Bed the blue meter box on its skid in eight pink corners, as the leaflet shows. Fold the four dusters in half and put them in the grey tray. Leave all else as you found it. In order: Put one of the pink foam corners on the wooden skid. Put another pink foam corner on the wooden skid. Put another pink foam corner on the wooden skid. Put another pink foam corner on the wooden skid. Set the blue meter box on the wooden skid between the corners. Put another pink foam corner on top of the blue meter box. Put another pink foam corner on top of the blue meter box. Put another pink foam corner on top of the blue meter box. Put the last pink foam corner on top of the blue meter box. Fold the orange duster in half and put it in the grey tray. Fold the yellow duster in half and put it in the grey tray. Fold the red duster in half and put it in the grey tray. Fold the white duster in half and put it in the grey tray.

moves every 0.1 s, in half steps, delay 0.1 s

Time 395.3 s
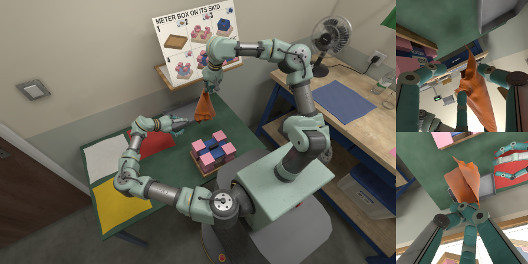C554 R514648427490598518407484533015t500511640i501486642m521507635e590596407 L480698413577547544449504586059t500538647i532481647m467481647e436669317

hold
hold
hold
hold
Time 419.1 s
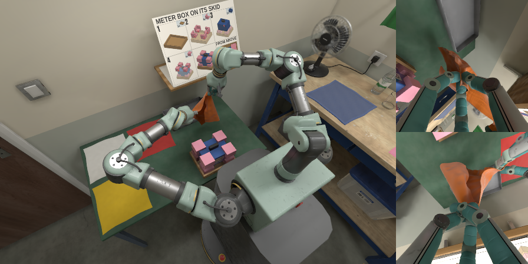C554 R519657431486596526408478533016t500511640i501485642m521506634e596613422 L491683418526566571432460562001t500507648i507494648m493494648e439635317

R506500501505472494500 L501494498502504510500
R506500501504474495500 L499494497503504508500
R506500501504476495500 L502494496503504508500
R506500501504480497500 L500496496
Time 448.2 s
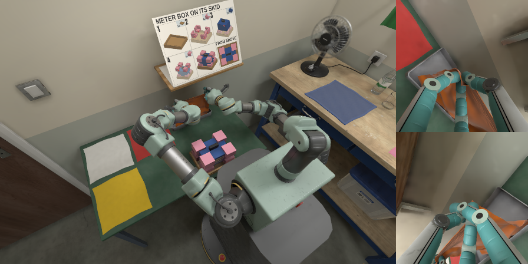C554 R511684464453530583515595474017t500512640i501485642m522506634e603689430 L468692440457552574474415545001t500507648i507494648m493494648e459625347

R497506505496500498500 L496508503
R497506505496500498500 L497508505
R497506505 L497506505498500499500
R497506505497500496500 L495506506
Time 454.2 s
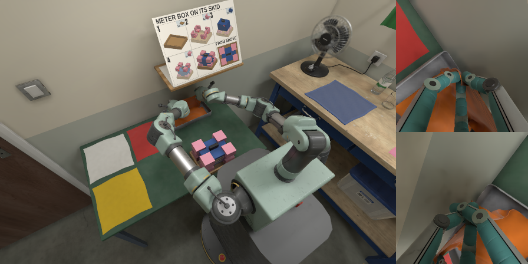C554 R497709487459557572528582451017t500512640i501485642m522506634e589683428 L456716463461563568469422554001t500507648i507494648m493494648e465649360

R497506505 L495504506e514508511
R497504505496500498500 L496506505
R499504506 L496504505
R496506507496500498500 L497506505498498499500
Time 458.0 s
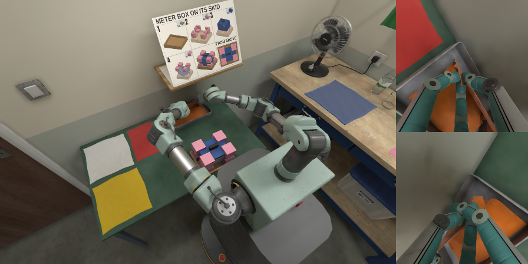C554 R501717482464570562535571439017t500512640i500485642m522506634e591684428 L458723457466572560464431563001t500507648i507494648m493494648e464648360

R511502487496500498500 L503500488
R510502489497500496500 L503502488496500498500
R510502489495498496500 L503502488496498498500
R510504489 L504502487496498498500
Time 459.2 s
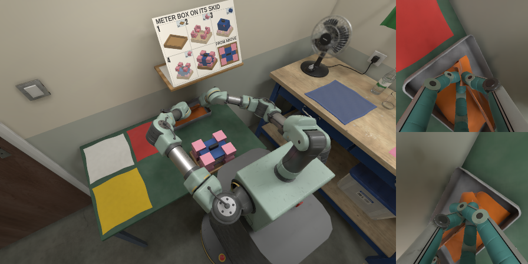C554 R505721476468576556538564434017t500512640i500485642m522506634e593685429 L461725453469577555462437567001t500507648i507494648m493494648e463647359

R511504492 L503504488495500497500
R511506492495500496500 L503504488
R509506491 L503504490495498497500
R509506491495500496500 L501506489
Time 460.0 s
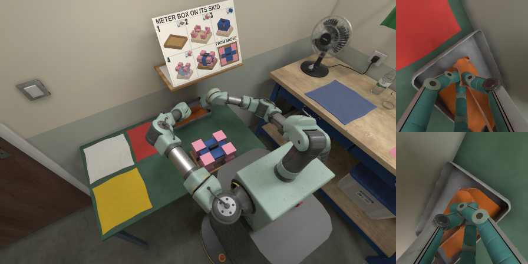C554 R507724473470581551540559430017t500512640i500485642m522506634e593685429 L463728450472581551460442570001t500507648i507494648m493494648e463647359

R499490502
hold
hold
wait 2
R504498500499500497500 L497498496497500501500
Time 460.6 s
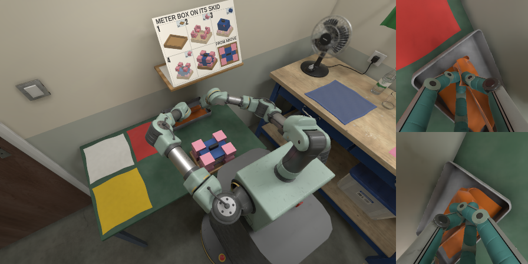C554 R507724474470580551540560430017t500512640i500485642m522506634e593685429 L463727450471581552460441570001t500507648i507494648m493494648e463647359

R505500498497500496500 L498500495494500499500
R504502495495500496500 L499502493492498498500
R505506494494500495500 L503504490493498496500
R505508494494500495500 L503506488493498496500
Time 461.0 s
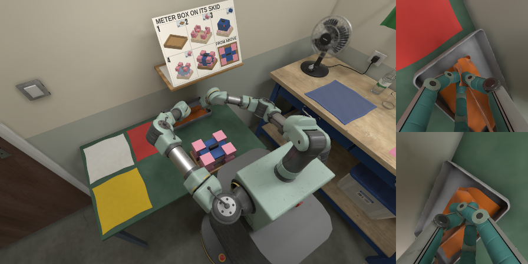C554 R507725473472582549541557429017t500512640i500485642m522506634e592684428 L463728450472583548459444572001t500507648i507494648m493494648e464647359

R505508494492500494500 L503508488493500496500
R504508493492500494500 L503508490493500496500
R504508493492500494500 L503508490493498496500
R505508494493500496500 L502506492491498496500
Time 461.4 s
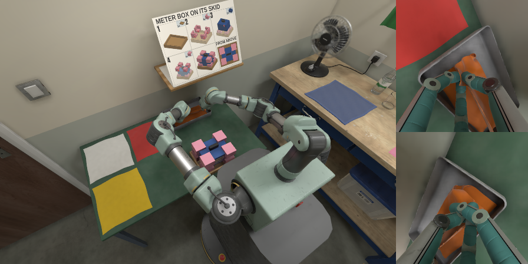C554 R507727472475586545543552426017t500512640i500485642m522506634e590684428 L464730448474586545457448574001t500507648i507494648m493494648e464648360

R504508495493498496500 L504506493491500496500
R504508495493500496500 L504506493491500496500
R504510495492500494500 L504508493493500496500
R503508495492500494500 L502508492493500496500
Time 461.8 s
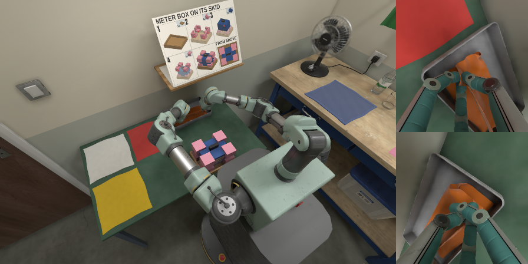C554 R508729471477588541544547423017t500512640i500485642m522506634e589684428 L464731447477589540456454577001t500507648i507494648m494494648e465649360

R504508495492500494500 L502508492493500496500
R504506495493500496500 L502506492493500496500
R504504497495500497500 L504506493495500497500
R504502497 L502502496496500498500
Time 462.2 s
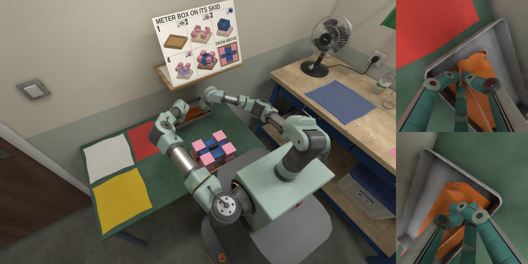C554 R508731471480591537545542421017t500512640i500485641m522506634e587684427 L465733446479591536455458579001t500507648i507494648m494494648e466650361

hold
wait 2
R503496499t500511490i472497477m504482489 L502496496t500490495i489509493m511509493
R504496500t500498498i483503488m494488498 L504496497t500496496i495505495m505505495
R504494500t500480505i503514500m476498508 Lt500506498i503500498m496500498
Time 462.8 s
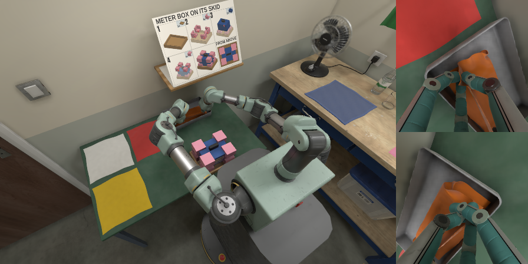C554 R508732471480591536545542421018t500513639i501485642m522506634e587684427 L465733446479591535455459579001t500507648i507494648m494494648e466650361

R504494500t500471509i516523505m464506513 L503496499t500510499i508497499m491497499
R504494500t500467509i516524505m459507514 Lt500510500i509496500m491496500
Rt500472505m460509512 Li507496500
Rt500472504i493505499m488497504 Lt500502500i503498500m497499500
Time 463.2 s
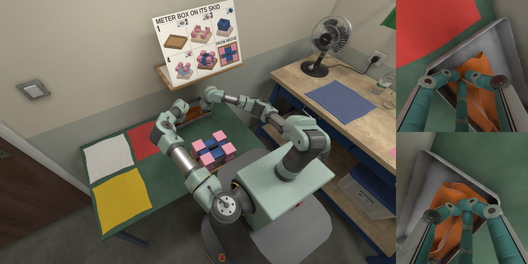C554 R509732471480591536545542421015t500484646i516504646m490510645e588684427 L465733446479591535455459579017t500517647i514492647m486492646e466650361

R504496497t500452504i478492491m519486491
Rt500451498i502503500m502499499
R504496500t500475495i509505502m497503500
Rt500503496
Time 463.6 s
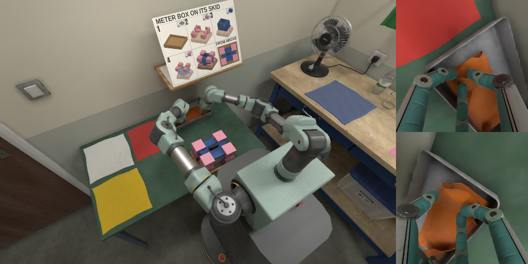C554 R509731471480591536545542421043t500433649i508504643m489505644e588684427 L465733446479591535455459579020t500518647i516491646m484491646e466650361

R504496500t500519499i506504502
Rt500518500
R505494498t500514500
Rt500512499
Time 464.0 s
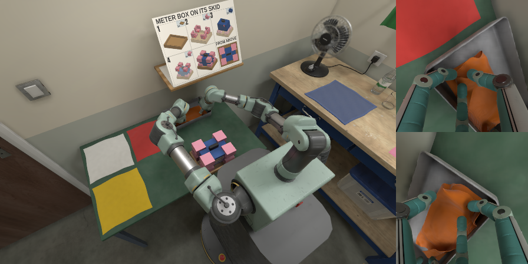C554 R509731472480591536545542421044t500450647i517510646m483510646e588684428 L465733446479591535455459579020t500518647i516491646m484491646e466650361

Rt500512499
Rt500512500
Rt500511500
Rt500511500
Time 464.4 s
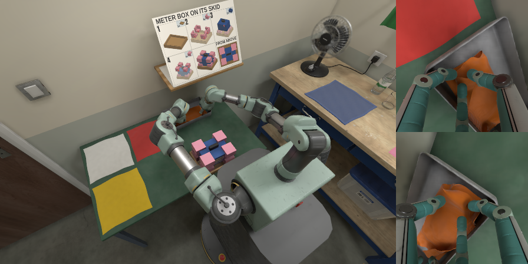C554 R510731472480591536545542421034t500465646i518510646m483510646e588684428 L465733446479591535455459579020t500518647i516491646m484491646e466650361

Rt500512500
Rt500504499i495497498m505497498
Rt500512495i482490491m517490491
Rt500502500i499500500m500501500
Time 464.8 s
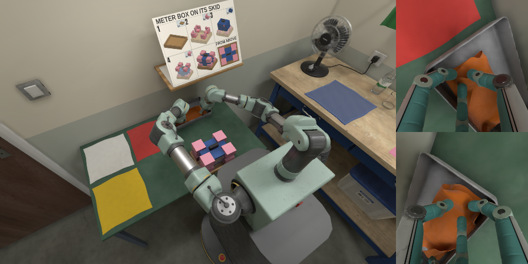C554 R510731472480591536545542421024t500475646i515509646m485508645e588684428 L465733446479591535455459579020t500518647i516491646m484491646e466650361

Rt500509497i492496496m507496496
Rt500497503i510506505m490506505
Rt500499502i508504503
hold
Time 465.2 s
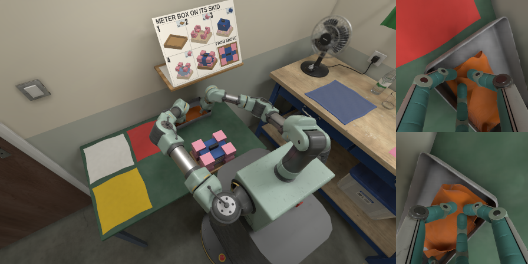C554 R510731472480591536545542421015t500481645i511507644m488507644e588684428 L465733446479591535455459579020t500518647i516491646m484491646e466650361

hold
R502496496t500499500 L502494496t500501500i501500500m499499500
R502490496i501501500 L503490495
R503486495 L503486495
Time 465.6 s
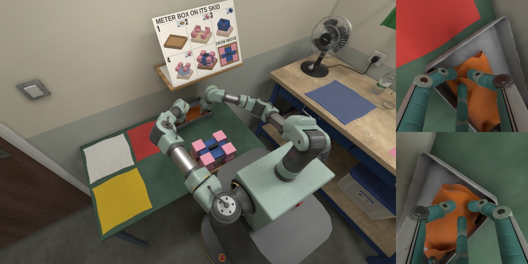C554 R510731472480591536545542421025t500479646i517510646m482510647e588683428 L465733446479591535455459579021t500519647i516491646m484491646e466650361

R504484495 L502484492502500501500
R505484494t500499500i502501500m498501500 L502484492t500503500i502498500m498499500
R505484494502500501500 L502484492
R505484494 L504484493
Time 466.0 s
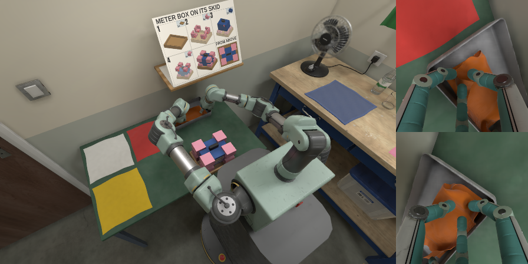C554 R510729471480591537545542421027t500478646i519511646m482511647e589682428 L465731446479591536455458579024t500521647i517490646m483490646e465648360

R505486494 L502484492502500501500
R505486494 L502484492i501500500
R504486493501500503500 L502486492
R505486494 L502486492502500501500
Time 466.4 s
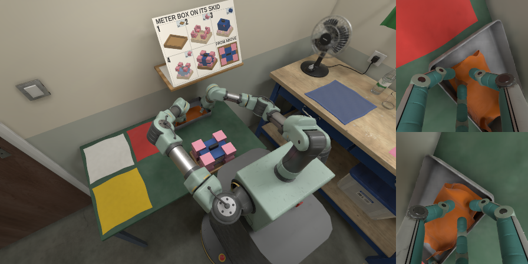C554 R511727471479591537545542422029t500478646i520511646m481511647e591682429 L465728445479590537455457579027t500522647i519489646m482490646e464646359

R505486494 L502484492
R507486495t500498500i501501500m499501500 L503484490t500502500i502499500m498498500
R505486494 L504484491
R506486492m499501500 L503486490
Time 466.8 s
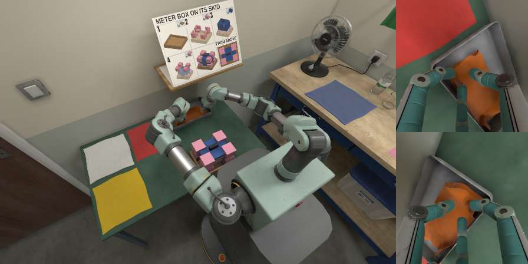C554 R512725470479590538545543422030t500477646i520512646m480512647e592681429 L466726444478590537455457578029t500523647i520489646m481489646e463644358

R506486492502500501500 L503486490502500501500
R506486492 L501486489m499500500
R506486492 L501486489
R508486493 L503486490
